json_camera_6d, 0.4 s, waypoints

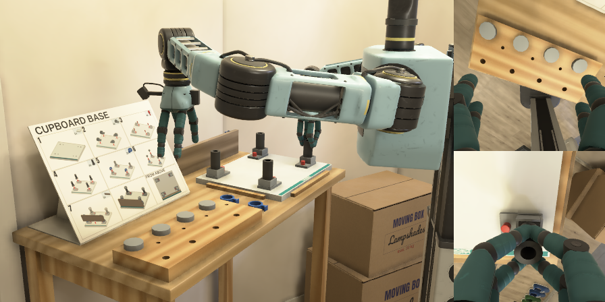R 272 -28 1777, 0 96 26, 51 -23 83, 0, tips 20 -3 130, 19 5 131, -19 6 131, -19 -8 131. L -107 -15 1185, 0 96 27, 23 -26 94, 112, tips 19 66 131, 19 -66 131, -19 -66 131, -19 66 131. Base. Camera 512, 0 -96 -27
{"right": {"position": [0.272, -0.028, 1.777], "rotation": [-0.859, -0.134, 0.495, 0.513, -0.226, 0.828], "gripper": 0.000, "thumb": [0.020, -0.003, 0.130], "index": [0.019, 0.005, 0.131], "middle": [-0.019, 0.006, 0.131], "ring": [-0.019, -0.008, 0.131]}, "left": {"position": [-0.107, -0.015, 1.185], "rotation": [-0.973, -0.062, 0.221, 0.229, -0.260, 0.938], "gripper": 0.112, "thumb": [0.019, 0.066, 0.131], "index": [0.019, -0.066, 0.131], "middle": [-0.019, -0.066, 0.131], "ring": [-0.019, 0.066, 0.131]}, "base": [0.000, 0.000, 0.000]}

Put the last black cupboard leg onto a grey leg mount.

{"right": {"position": [0.273, -0.026, 1.777], "rotation": [-0.859, -0.132, 0.495, 0.513, -0.225, 0.829], "gripper": 0.044, "thumb": [0.019, -0.030, 0.131], "index": [0.019, 0.031, 0.131], "middle": [-0.019, 0.030, 0.131], "ring": [-0.019, -0.030, 0.131]}, "left": {"position": [-0.107, -0.015, 1.185], "rotation": [-0.973, -0.061, 0.221, 0.229, -0.262, 0.938], "gripper": 0.112, "thumb": [0.019, 0.066, 0.131], "index": [0.019, -0.066, 0.131], "middle": [-0.019, -0.066, 0.131], "ring": [-0.019, 0.066, 0.131]}, "base": [0.000, 0.000, 0.000]}
